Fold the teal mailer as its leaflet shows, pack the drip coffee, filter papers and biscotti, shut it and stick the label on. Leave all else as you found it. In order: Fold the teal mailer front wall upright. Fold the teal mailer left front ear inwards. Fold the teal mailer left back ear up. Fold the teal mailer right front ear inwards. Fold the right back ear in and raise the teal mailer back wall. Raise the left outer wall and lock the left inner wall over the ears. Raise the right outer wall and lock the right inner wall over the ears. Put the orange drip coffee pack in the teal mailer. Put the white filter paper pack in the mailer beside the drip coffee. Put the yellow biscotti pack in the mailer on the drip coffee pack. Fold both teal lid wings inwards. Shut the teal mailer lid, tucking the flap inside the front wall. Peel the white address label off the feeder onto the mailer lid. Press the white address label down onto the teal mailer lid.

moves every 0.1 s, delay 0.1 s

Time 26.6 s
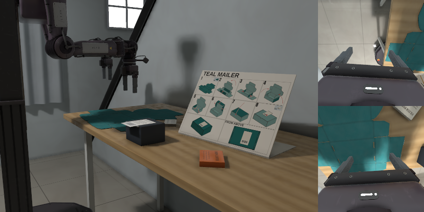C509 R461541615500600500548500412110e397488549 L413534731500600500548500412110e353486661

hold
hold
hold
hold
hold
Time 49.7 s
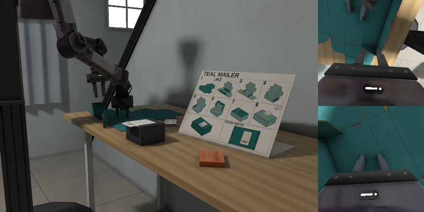C509 R448577635492583556599499515039e412486542 L420551649508600498433504426042e358465698

L525500549497459503513
L527508544497458503500
L529518538497458503513
L531529530498459503500
L529538523498461502506
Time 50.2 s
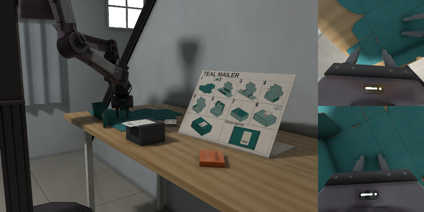C509 R448577635492583556599499515039e412486542 L435556673504600496507496400074e365467694

L521546514499469502500
L512547508499478501500
L505530503500489500500
hold
R494515497
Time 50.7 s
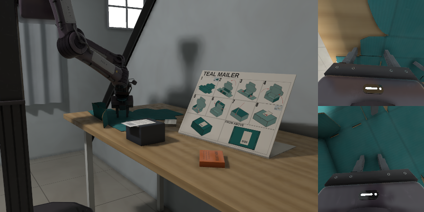C509 R448577635492583556599499515039e412486542 L443576678503600495548494413080e375470683

hold
hold
L500501500500500500500
L501503500
L502508499
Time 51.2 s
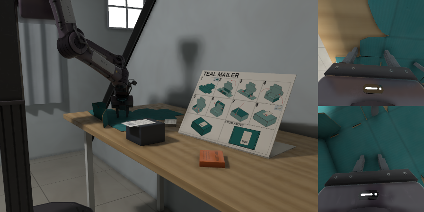C509 R448577635492583556599499515039e412486542 L443577678503600495548495412080e375470683

L504509497
L505505493
L505500493499501499500
L504496494496501498500
L503491496492500495500
